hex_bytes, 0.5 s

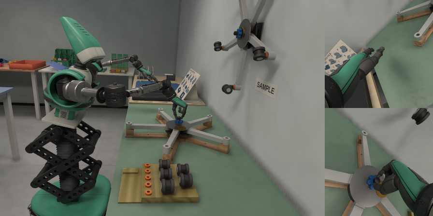R 127 458 1250, 0 100 0, 100 0 9, 8, tips 16 30 124, 16 61 125, 7 45 63, -10 43 56, -22 42 51. L -106 383 1757, 0 100 0, -100 0 2, 35, tips 68 -92 82, 26 -139 101, 4 -145 110, -17 -137 105, -38 -114 94. Base. Camera 590, 2 31 95, 100 -6 0

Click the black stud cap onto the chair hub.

800800800800800800FFF800800800800800800800800800800800800800800800800800800800800800FFF77C9FE8C677AC4096280CCFD74E840C9C836886B2487A800800800
